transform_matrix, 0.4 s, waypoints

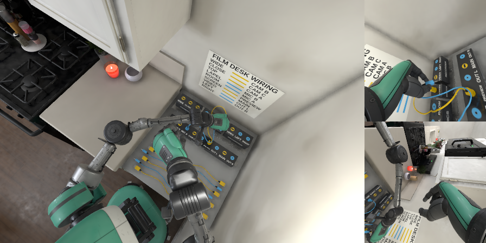R 474 119 509, 70 24 -67, -32 95 1, 10, tips 15 29 125, 15 65 125, 6 44 74, -10 40 66, -21 39 60. L 758 79 169, 38 1 -93, -64 73 -25, 1, tips 17 -35 124, 16 -56 126, 6 -45 63, -10 -43 56, -22 -42 51. Base. Camera 355 17 1028, 29 22 -93, 77 -63 8
right matrix: -0.636 -0.322 0.701 0.474 -0.210 0.947 0.245 0.119 -0.743 0.009 -0.669 0.509; gripper: 0.010; thumb: 0.015 0.029 0.125; index: 0.015 0.065 0.125; middle: 0.006 0.044 0.074; ring: -0.010 0.040 0.066; little: -0.021 0.039 0.060
left matrix: -0.672 -0.636 0.379 0.758 -0.684 0.729 0.010 0.079 -0.283 -0.252 -0.925 0.169; gripper: 0.001; thumb: 0.017 -0.035 0.124; index: 0.016 -0.056 0.126; middle: 0.006 -0.045 0.063; ring: -0.010 -0.043 0.056; little: -0.022 -0.042 0.051
base: 0.000 0.000 0.000

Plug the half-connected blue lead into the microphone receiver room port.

right index: 0.014 0.064 0.125; middle: 0.006 0.044 0.073
left matrix: -0.697 -0.478 0.535 0.789 -0.498 0.859 0.119 0.127 -0.516 -0.183 -0.837 0.156; gripper: 0.000; thumb: 0.018 -0.050 0.119; index: 0.019 -0.040 0.120; little: -0.021 -0.041 0.052
